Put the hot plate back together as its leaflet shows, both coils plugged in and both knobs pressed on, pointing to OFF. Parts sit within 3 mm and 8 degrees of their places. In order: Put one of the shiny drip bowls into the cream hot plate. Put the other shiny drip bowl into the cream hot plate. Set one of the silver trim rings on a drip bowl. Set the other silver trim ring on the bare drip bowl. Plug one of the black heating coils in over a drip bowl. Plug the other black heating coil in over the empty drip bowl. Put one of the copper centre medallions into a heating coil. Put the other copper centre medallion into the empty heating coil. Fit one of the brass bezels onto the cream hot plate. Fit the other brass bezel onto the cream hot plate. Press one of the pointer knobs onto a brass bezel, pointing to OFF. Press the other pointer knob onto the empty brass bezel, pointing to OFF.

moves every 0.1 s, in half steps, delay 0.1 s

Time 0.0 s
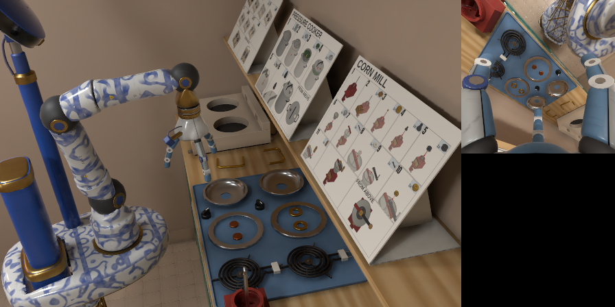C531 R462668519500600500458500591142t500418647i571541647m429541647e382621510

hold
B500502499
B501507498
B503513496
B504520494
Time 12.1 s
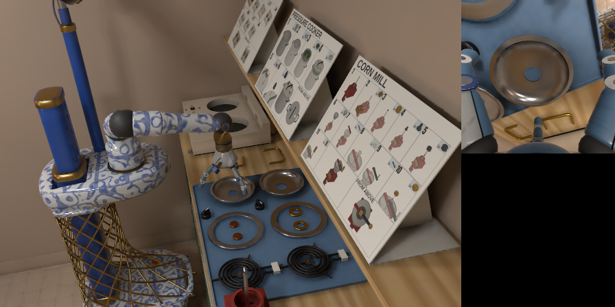C531 R477744600500600500441500581142t500402636i585549636m415549637e401663578

R513498505500556500500
R511498505500542500500
R509498503500526500500
R506500501500512500500
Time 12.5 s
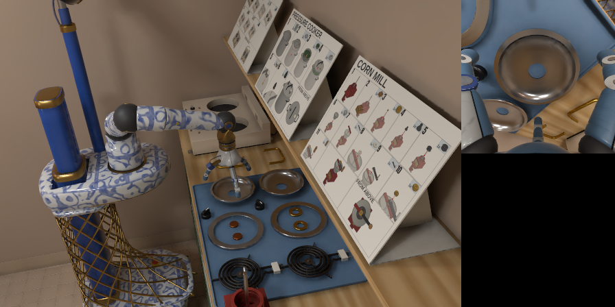C531 R480743602500600500477500597142t500402636i585549636m415549637e404660581

R501500502500504500500
hold
hold
hold
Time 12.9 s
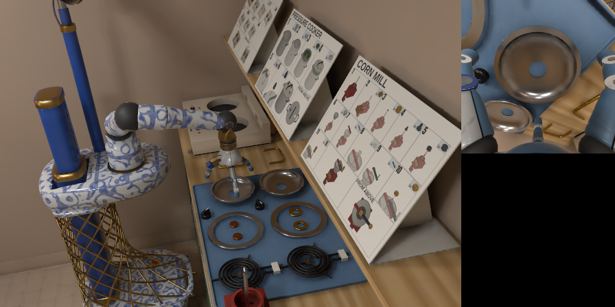C531 R481743602500600500482500598142t500402636i585549636m415549637e405660582

R499518498
R499536498
R500542500
R500532500e506522491
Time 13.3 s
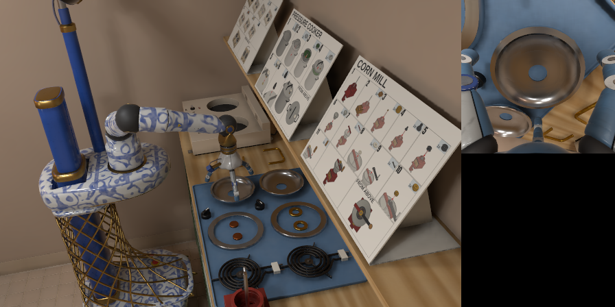C531 R481748602500600500482500598142t500402636i585549636m415549637e406661581

R500518500e503516493
hold
hold
R500500500t500503502i498499502m504498503
Rt500509506i493496506m509495507
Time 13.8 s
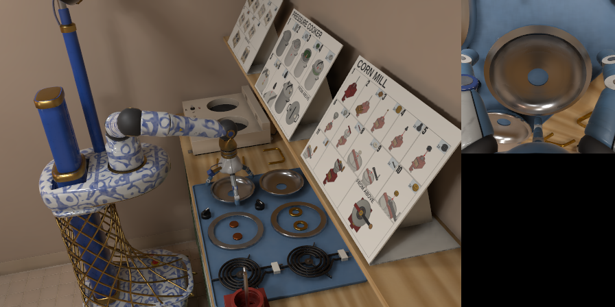C531 R481751602500600500482500598142t500402636i585549636m415549637e406664580

Rt500512508i490494508m512493509
Rt500511507i490494507m506497504
Rt500499499i498499501
Rt500502500i492495503m510494504
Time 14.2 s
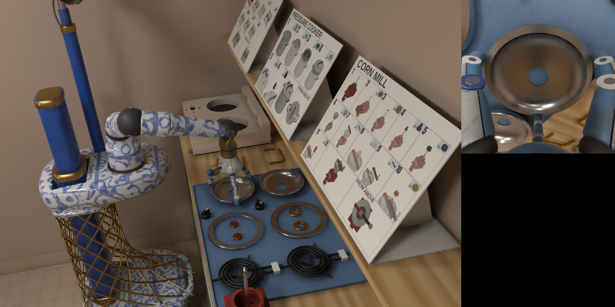C531 R481751602500600500482500598142t500410642i580546641m421546642e406664580

Rt500508502i485491506m517490507
Rt500513505i481489508m520488508
Rm518490507
hold
Rt500513505
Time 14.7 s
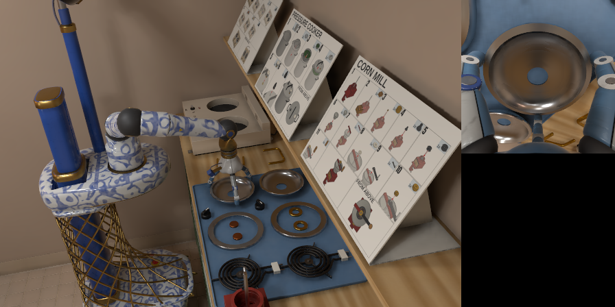C531 R481751602500600500482500598142t500409641i578545641m423544642e406664580

Ri483490507
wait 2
R500496500
R500490500
R500482500
R498476504
R496476527
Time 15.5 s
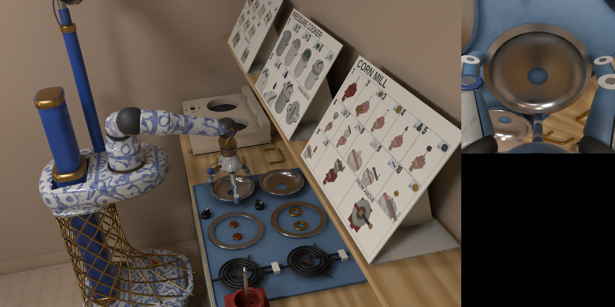C531 R481749602500600500482500598142t500409641i578545641m423544642e406663581

R494478552
R494478579t500513506m516489507
R490476596e521476527
R492474605e525478529
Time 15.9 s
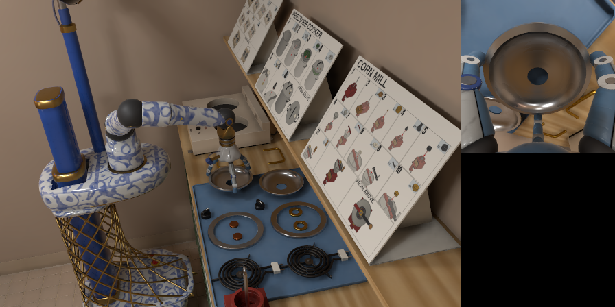C531 R479744614500600500482500598142t500409641i578545641m423544642e407658584

R491472608e528476534
R491472608t500514505i484489507m517490507e531474539
R488474607e534476542
R490474606e533480545
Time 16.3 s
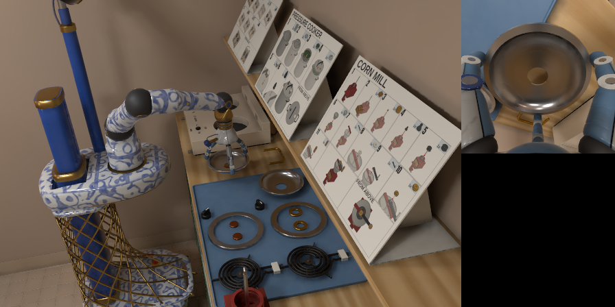C531 R478739636501600499482501598142t500409641i578545641m423544642e413653592

R490474606e535482548
R491472608501500502500e538484552
R491474608
R490478606
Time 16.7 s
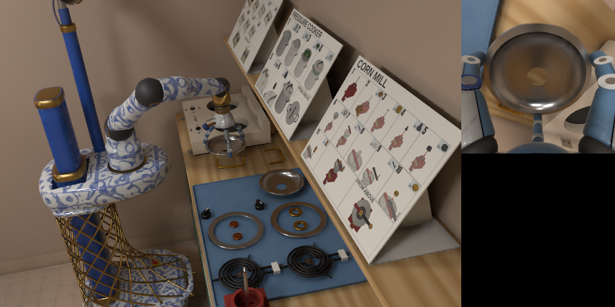C531 R476733659500600499482501598142t500409641i578545641m423544642e420649602

R490480606
R489486602e538498559
R490494596
R494500577
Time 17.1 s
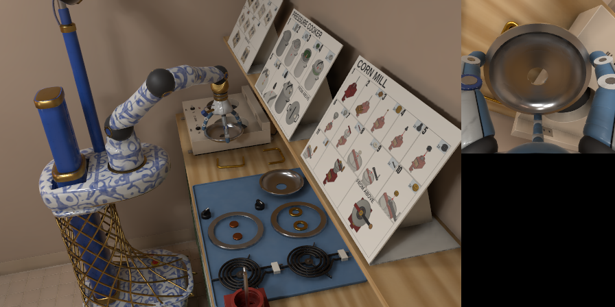C531 R474730680500600499482501598142t500409641i578545641m423544642e428646615

R496500554
R496500527
hold
hold
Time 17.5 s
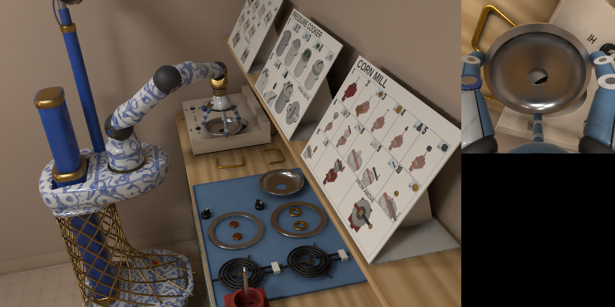C531 R473730690500600500482500598142t500409641i578545641m423544642e433647623

hold
hold
R506500515
R512500535
R521502559
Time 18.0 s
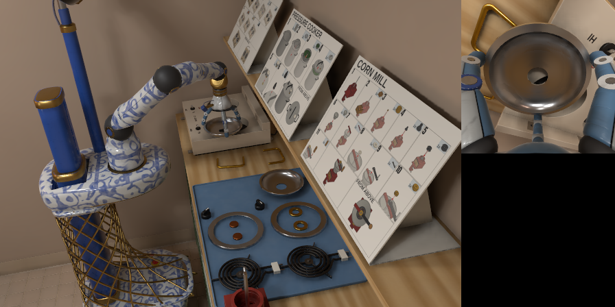C531 R474730691500600500482500598142t500409641i578545641m423544642e433647624

R524502571e537524555
R525502572502500499500t500514505i484489507m516490506
R523504566
R517508549
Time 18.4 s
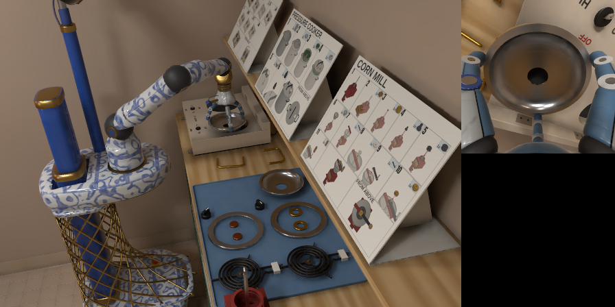C531 R478731704500600500482500598142t500409641i579545641m423544642e440651635

R511514534
R505524518
R502532506
R500530500
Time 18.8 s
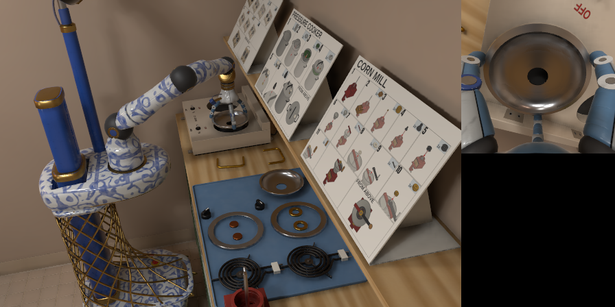C531 R481735713500600501482500598142t500409641i579545641m423544642e444655642

R500524500t500511505i489492506m511492506
R500512500t500504502i496497502m504497502
Rt500500499i500500499m500500499
Rt500499499i501501499m499501499
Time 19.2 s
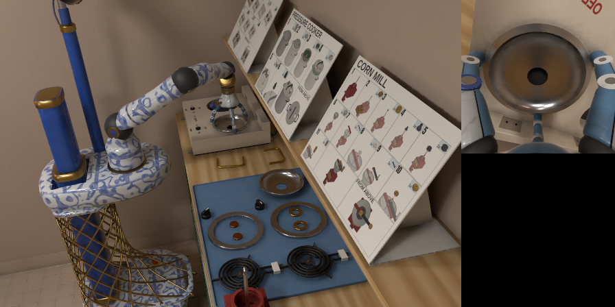C531 R481739713501600500482500598142t500408641i579545641m422544642e445656643

Rt500498499i501501499m499501499
Rt500498499i502501499m498501499
Rt500494496i505503496m494504496
Rt500494495i507504494m493505494
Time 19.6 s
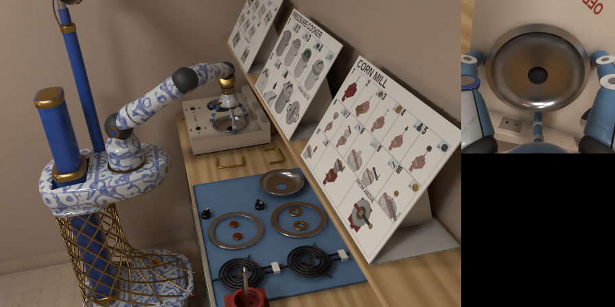C531 R481739713501600501482500598142t500406639i580546640m421545641e445656642

Rt500494496i505503496m494505494
Rt500498499i502502499m497502498
Rt500500501m499500500
hold
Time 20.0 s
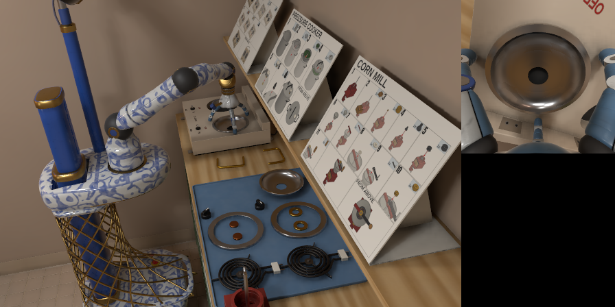C531 R481739712500600501482499598142t500400635i587550635m413550635e445656642

hold
R500492500t500501500m501500500
R499484498t500499499i500500499m500501499
R502476489t500494494i506503495m494504495e497496488
R506474474t500490492i510506493m490506493
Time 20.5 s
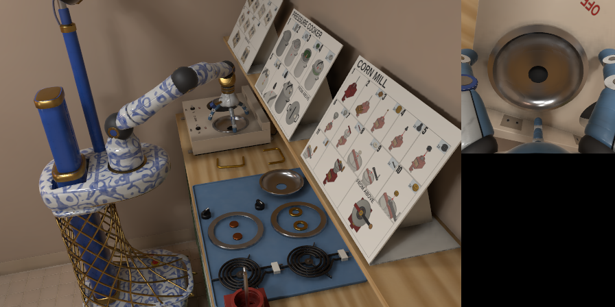C531 R481737712500600501482499598142t500400635i586550635m414550635e445656642

R512478446t500492493
R515486419
R519496400
R521508392e478500425
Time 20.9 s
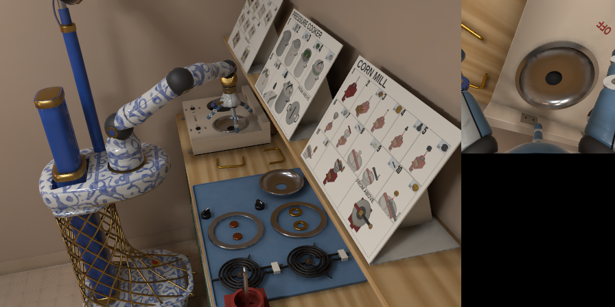C531 R484733699501600501482499598142t500391627i596556628m404555629e442653634

R521518392e479508427
R521522392e478510433
R523524392e477510438
R525524391e479512441
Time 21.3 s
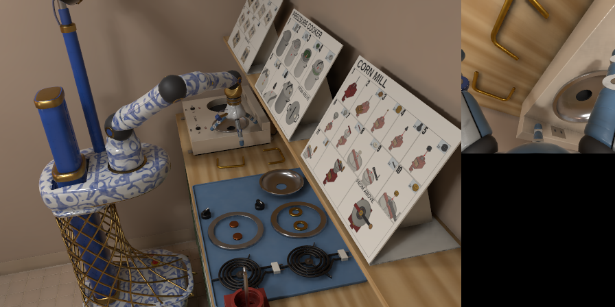C531 R488737677500600501482499598142t500391627i596556629m404555628e437654619

R529522393e480516446
R530518395e481520450
R530514395e481520455
R529512393e481518457
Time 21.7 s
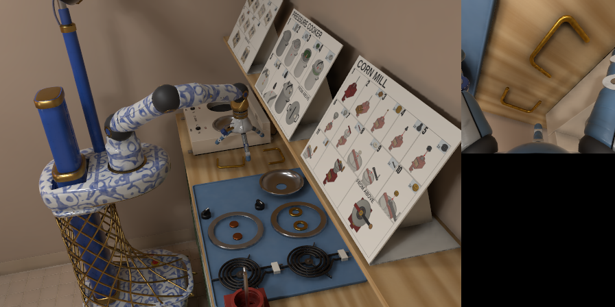C531 R494741654500600501482499598142t500391627i596556629m404555628e432657607

R529512390e483520461
R532514394e488526465
R538520396
R547524402
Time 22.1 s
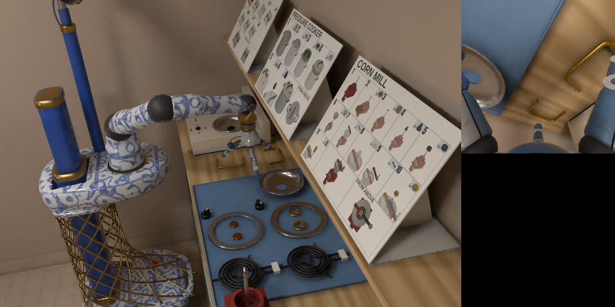C531 R500744632500600501482499598142t500391627i596556629m404555628e429662598

R563524411
R576520424
R586514441499498498500
R591508455
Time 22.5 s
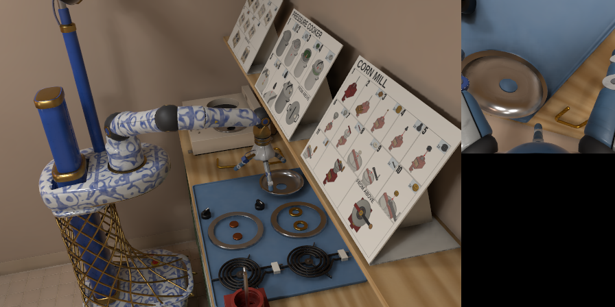C531 R513749614499600501482499598142t500391627i596556629m404555628e434671597

R576504473
R554502487
R527498496
R510498500
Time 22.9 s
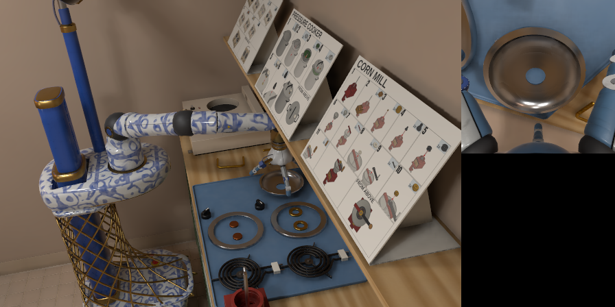C531 R527750608499600501481499598142t500391627i596556629m404555628e445682608

hold
hold
hold
R502502499t500503502i497498502m503498502
R503504498t500509508i491495506m508495506
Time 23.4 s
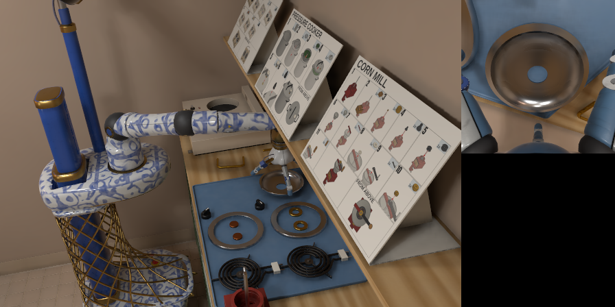C531 R527749608500600501481499598142t500391627i596556629m404555628e446683609

R503508498t500501501i499499501m501499501
R502510499t500504503i495497504m505497505
R500508500t500504503i498499501m504498502
Ri498499501m503498502
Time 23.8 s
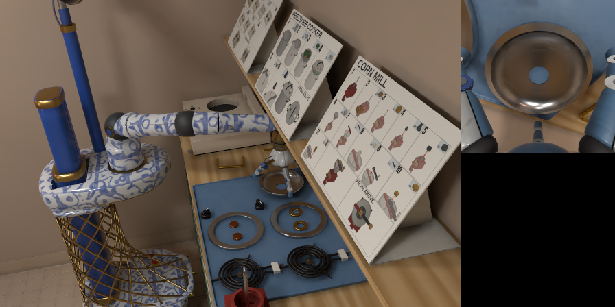C531 R528751608500600501481499598142t500396631i592553632m409553632e447684610

Rt500504504i498499500m502499500
Rt500505504i495497503m505497503
Rt500510507i491495507m509495507
Rt500512508i490494507m510494508
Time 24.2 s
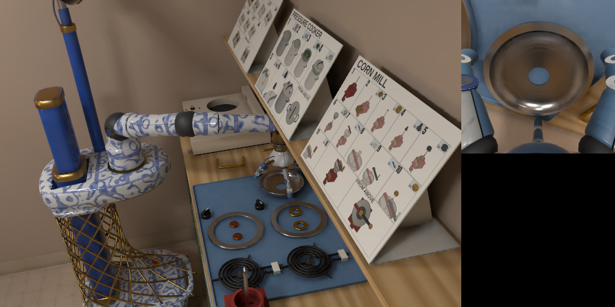C531 R528751608500600501481499598142t500402636i587550635m414550635e447684610

Rt500511507i489494508m510494507
Rt500499499i497498501m501499500
Rt500503500i492495504m507496503
Rt500509503i485491507m514492506
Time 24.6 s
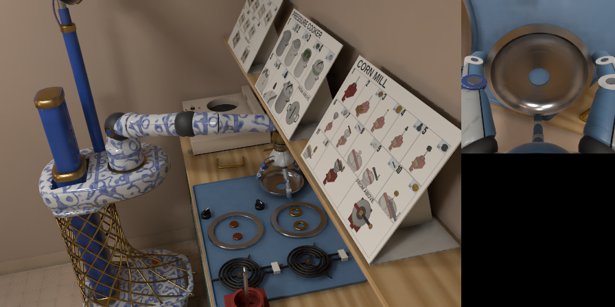C531 R528751608500600501481499598142t500410642i580547640m421545641e447684610

Rt500512504i484490507m516492506
Rm515492506
hold
R500500500497500499500
hold
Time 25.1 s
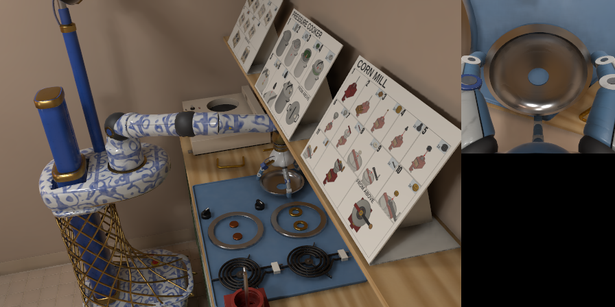C531 R528751608500600501481499598142t500411641i579546640m423544641e447684610

hold
R500492500
R497484499
R473484499e474478465
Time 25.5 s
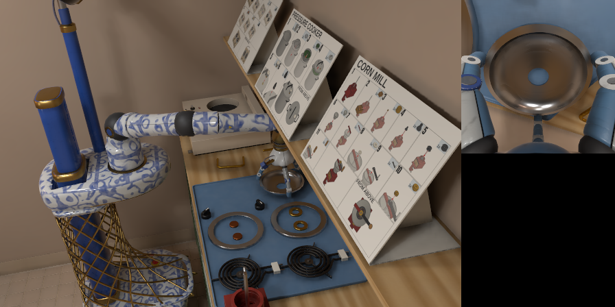C531 R528750608500600500481500598142t500411641i579545640m423544641e447684610

R445488501
R418488507
R405488521
R414484537
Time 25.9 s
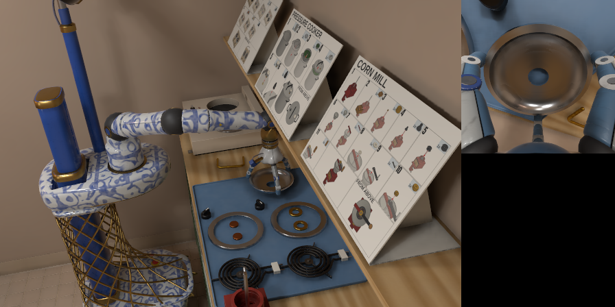C531 R516748609501600499481501598142t500411641i579545640m423544641e438676600

R431478552i486491506e457458479
R447474575
R455470591
R460470602
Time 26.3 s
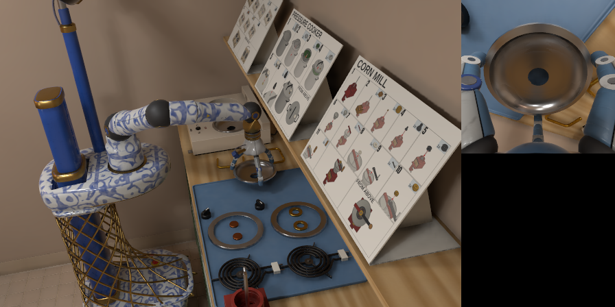C531 R502744621501600499482501598142t500411641i579545640m423544641e427665594

R461470606e502466528
R461470606e506472530
R461472606
R461474606
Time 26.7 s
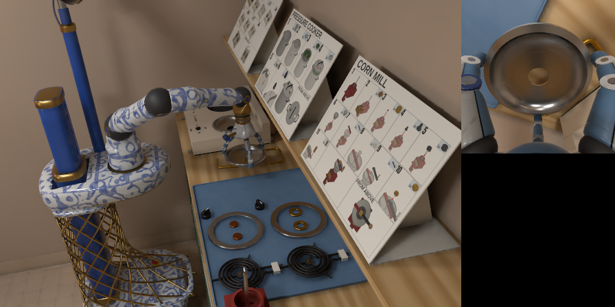C531 R494738643501600499482501598142t500411641i579545640m423544641e427657600

R461474606
R460474605e513478544
R460476605e516484545
R463478605501500502500
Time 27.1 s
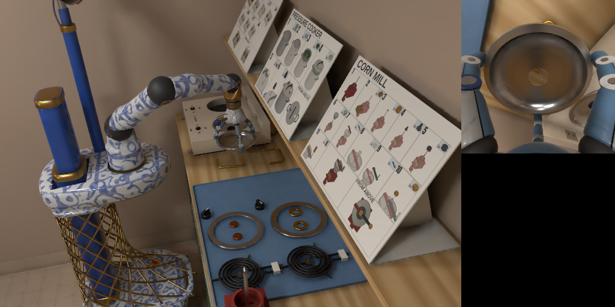C531 R486733665501600499482501598142t500411641i579545640m423544641e429651610

R464482607
R465486609i487492506m515491506
R467488607e526498562
R468490609e527502564
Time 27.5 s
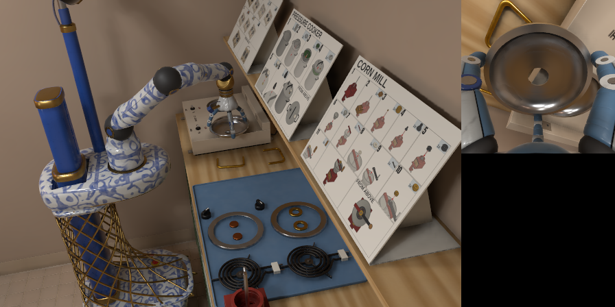C531 R479729688500600499482501598142t500411641i579545640m423544641e433647622

R469492608e526504570
R469494611e523506576
R469498611
R468502609
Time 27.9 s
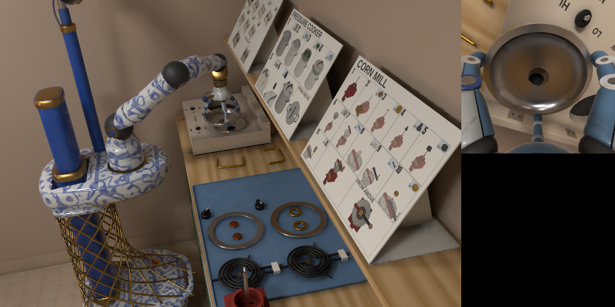C531 R473728711500600499482501598142t500411641i579545640m423544641e438648637

R468504606
R469508603e515522582
R470512595e513526576
R477512573
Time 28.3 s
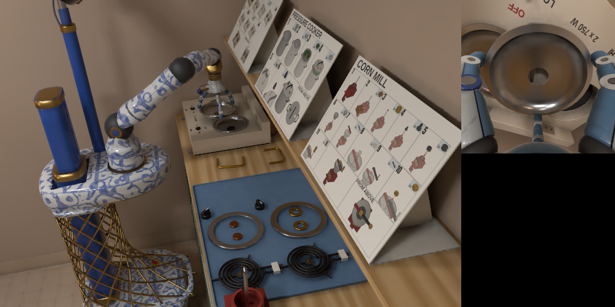C531 R466729733500600499482501598142t500411641i579545640m423544641e442651655

R483510550t500512505i488492506
R491504526
hold
R500498500
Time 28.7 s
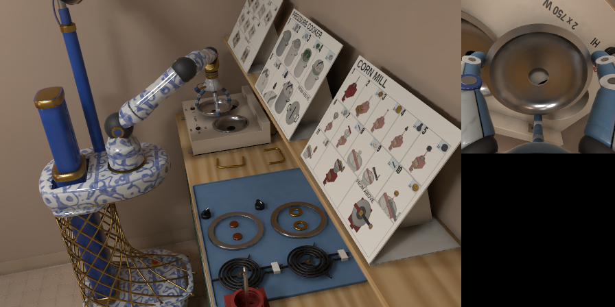C531 R464731742500600500482500598142t500411642i580545640m423544641e442655665

hold
hold
R507500517
R513500537
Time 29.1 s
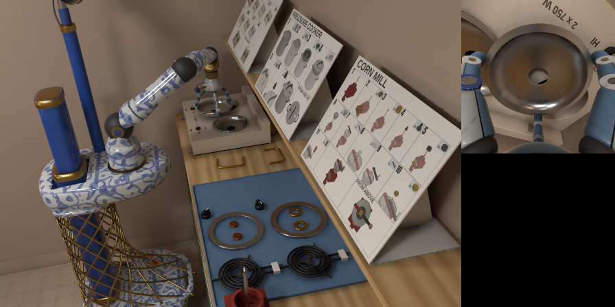C531 R464731743500600500482500598142t500411642i580545640m423545641e443655666

R520502561501500502500
R525502572
R527502576
R524502571502500499500
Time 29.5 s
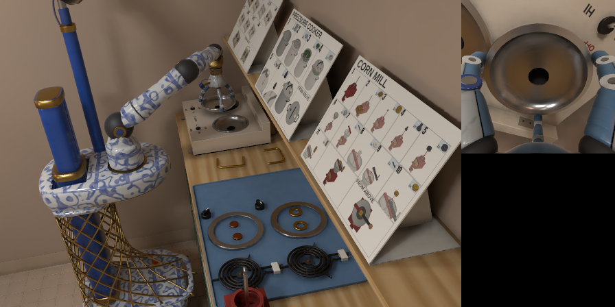C531 R468731755499600500482500598142t500411642i580545640m423545641e443661676

R518506555
R513512537
R506524520
R503532508e507520503
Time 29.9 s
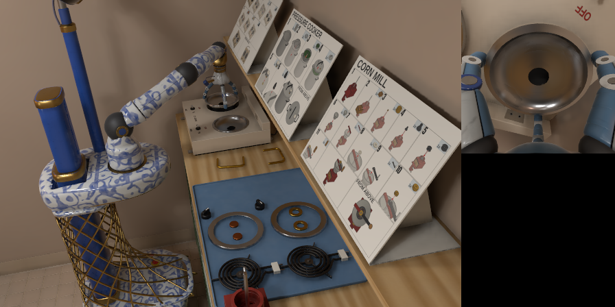C531 R472734766499600501482499598142t500411642i580545640m423545641e440670691

R501530502t501511504m514490506
R500524500t501508504i491494505m510492505
R500512500t500503501i497498502m503498502
Rt500501500i501500500m500501500
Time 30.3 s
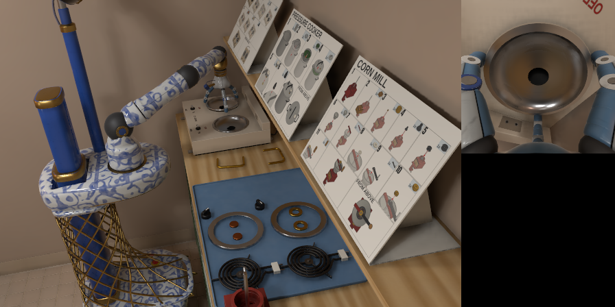C531 R472739766500600500481500598142t500410641i580545640m423544641e441672691

Rt500500499i501501499m499501499
Rt500499499i502501498m499502498
Rt500498499i502502498m498502498
Rt500494496i504503496m495504496
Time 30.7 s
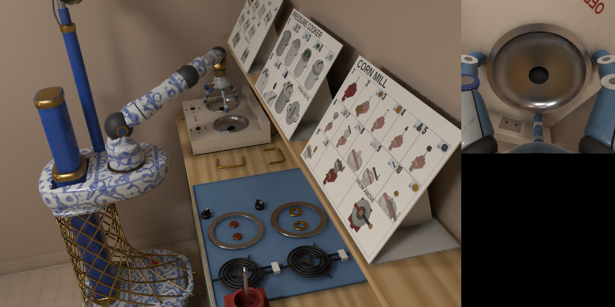C531 R472739766501600500482500598142t500408640i582546639m421545640e441672691

Rt500492495m493504495
Rt500492495i502502498m492505494
Rm493504495
R499496498t500499500i501501500m498501499
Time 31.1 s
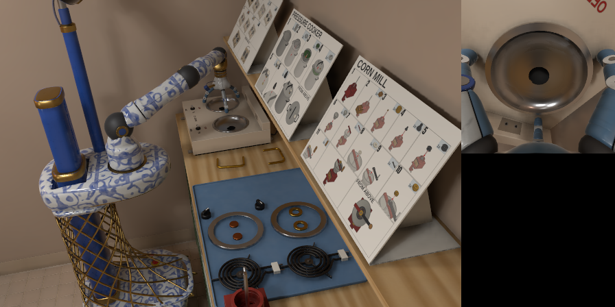C531 R472740766500600501482499598142t500399634i585549636m414550634e441672690

R496482498t500502502m500499501
R492468498m501499501
R491462497
R492466498
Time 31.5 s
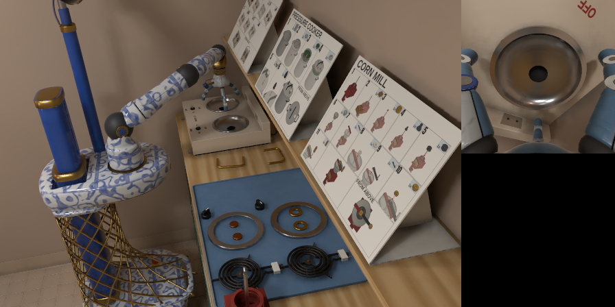C531 R471734765500600501482499598142t500401636i586550636m414550635e441669690

R494478499
hold
hold
hold
Rt500501500i499499500m501499501
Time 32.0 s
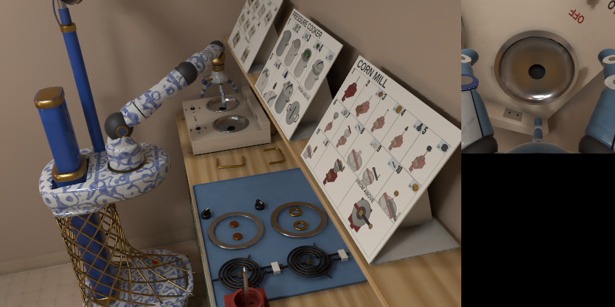C531 R470732765500600501482499598142t500401636i586550636m414550635e440668689

Rt500505503i496497503m505497504
Rt500510507i491495507m510495508
Rt500514510i488493510m513493510
Rt500512508i489494508m511494508
Rt500507504
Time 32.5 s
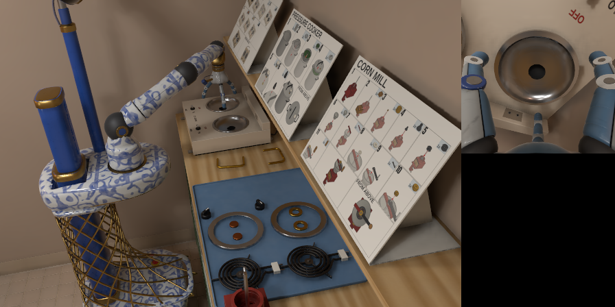C531 R470732765500600501482499598142t500415645i575543644m426543645e440668690

hold
hold
hold
R501498477t500506500i494497500m505497500
R501498451t500511500i490494500m510494500
